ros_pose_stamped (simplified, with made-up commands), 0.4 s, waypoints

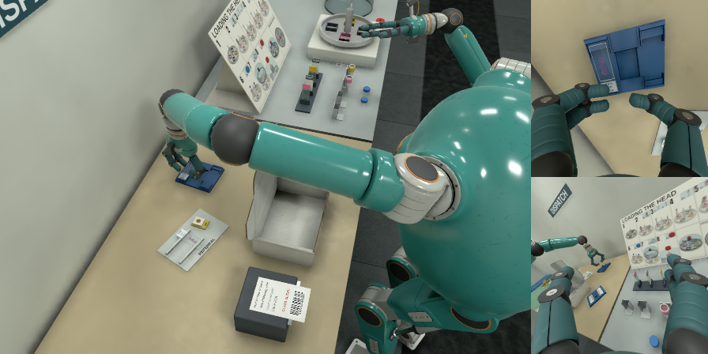R 465 -308 238, 63 77 -7, 68 -59 -44, 126, tips 0 -75 146, 12 74 147, -12 74 147. L 626 325 41, 2 0 -100, -100 -5 -2, 24, tips 0 21 129, 12 -20 130, -12 -21 130. Base. Camera -61 797 925, 43 -50 -75, -76 -65 0
right_pose: {position: {x: 0.4649, y: -0.3079, z: 0.2376}, orientation: {x: -0.713, y: -0.158, z: -0.536, w: 0.424}}
right_gripper: {position: 0.1261}
right_thumb: {thumb_x: 0.0000, thumb_y: -0.0749, thumb_z: 0.1456}
right_index: {index_x: 0.0115, index_y: 0.0736, index_z: 0.1467}
right_middle: {middle_x: -0.0115, middle_y: 0.0736, middle_z: 0.1467}
left_pose: {position: {x: 0.6259, y: 0.3250, z: 0.0414}, orientation: {x: -0.723, y: 0.691, z: -0.008, w: 0.007}}
left_gripper: {position: 0.0244}
left_thumb: {thumb_x: 0.0000, thumb_y: 0.0211, thumb_z: 0.1292}
left_index: {index_x: 0.0115, index_y: -0.0203, index_z: 0.1303}
left_middle: {middle_x: -0.0115, middle_y: -0.0205, middle_z: 0.1304}
base: {forward: 0.0000, left: 0.0000, turn_left: 0.000}

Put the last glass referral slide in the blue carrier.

right_pose: {position: {x: 0.4648, y: -0.3077, z: 0.2378}, orientation: {x: -0.713, y: -0.158, z: -0.536, w: 0.424}}
left_pose: {position: {x: 0.5796, y: 0.3654, z: 0.0454}, orientation: {x: -0.543, y: 0.840, z: -0.005, w: 0.007}}
left_gripper: {position: 0.0242}
left_thumb: {thumb_x: 0.0000, thumb_y: 0.0212, thumb_z: 0.1293}
left_index: {index_x: 0.0115, index_y: -0.0204, index_z: 0.1302}
left_middle: {middle_x: -0.0115, middle_y: -0.0206, middle_z: 0.1304}
base: {forward: -0.0001, left: -0.0003, turn_left: 0.000}
